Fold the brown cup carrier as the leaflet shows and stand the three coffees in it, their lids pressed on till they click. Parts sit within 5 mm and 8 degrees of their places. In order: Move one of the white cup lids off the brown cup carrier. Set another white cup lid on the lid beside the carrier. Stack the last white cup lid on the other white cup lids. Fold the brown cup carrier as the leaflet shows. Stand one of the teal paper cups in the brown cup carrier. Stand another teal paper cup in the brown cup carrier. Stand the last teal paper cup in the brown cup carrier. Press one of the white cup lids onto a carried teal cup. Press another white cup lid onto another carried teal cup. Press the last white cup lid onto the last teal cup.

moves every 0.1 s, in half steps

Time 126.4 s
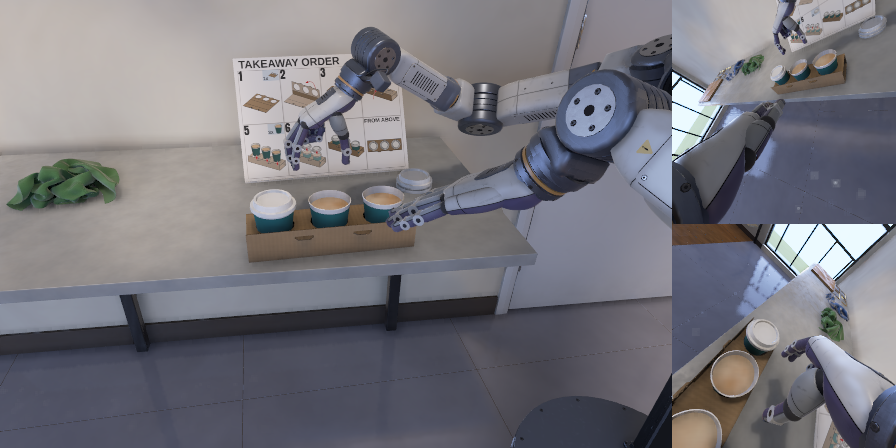C532 R491596462499600499402499480084t515497624i523596626m507596625r490540566l479539560e577585503 L538585366500600500576500435031t556396575i527356596m505344600r482356598l460377585e583551273

R588502573501502499500
R588502573501504499500
R587502570
R586502572499502499500e605468572
R586502572499502499500
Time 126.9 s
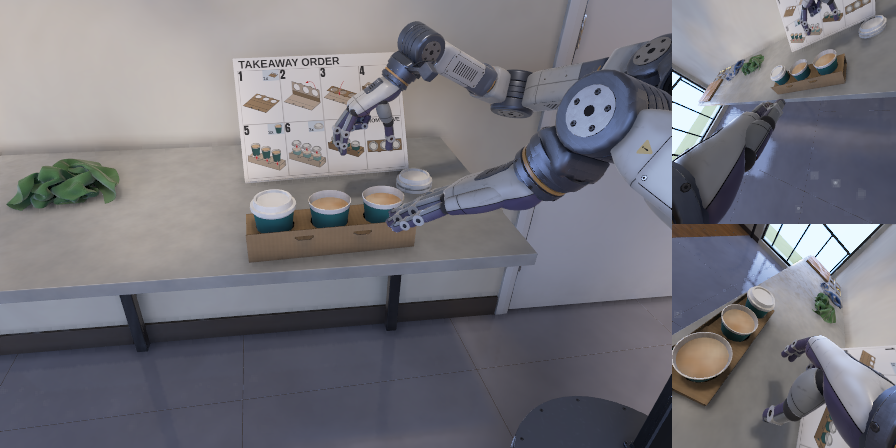C532 R512596480499600500402499482084t515497624i523596626m507596625r490540566l479539560e601582523 L538585366500600500576500435031t556396575i527356596m505344600r482356598l460377585e583551273

R580500566499504499500
R567500554
R556500548
R549502541
R541506532e564316512
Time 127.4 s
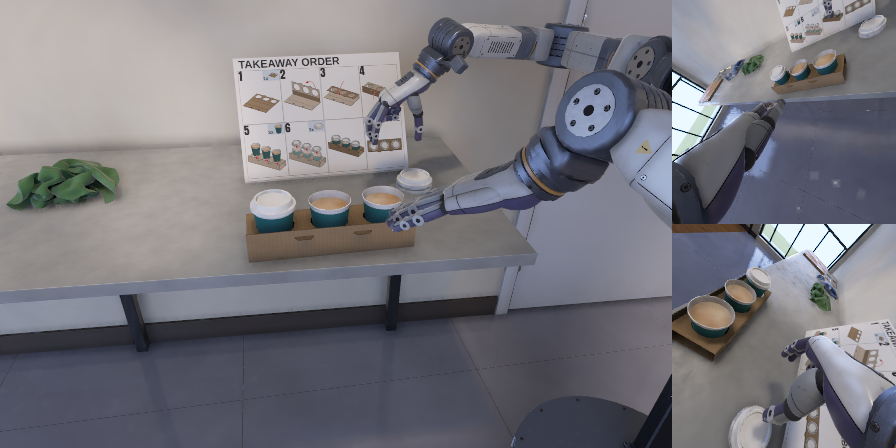C532 R531597495500600500401500483084t515497624i523596626m507596625r490540566l479539560e627557535 L538585366500600500576500435031t556396575i527356596m505344600r482356598l460377585e583551273

R534510525500502500500e544336493
R531510528e533386484
R533514529
R533526532
R534560531
